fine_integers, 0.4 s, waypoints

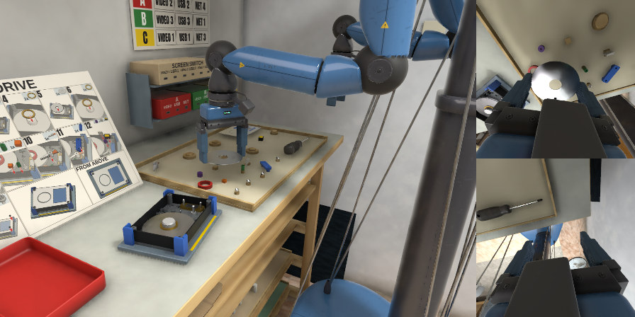R 220 -226 152, 0 0 -100, -6 -100 0, 94. L 368 253 81, 0 -1 -100, -55 -84 1, 91. Base. Camera -31 899 360, 45 -82 -36, -87 -49 2
22014,-22622,15243,31381,-894,-11,9400,36824,25343,8106,30011,-8923,96,9094,0,0,0

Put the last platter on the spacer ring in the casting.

22026,-22615,15229,31371,-893,-18,9400,34552,40776,8086,31415,-1275,81,7900,21,-10,-1
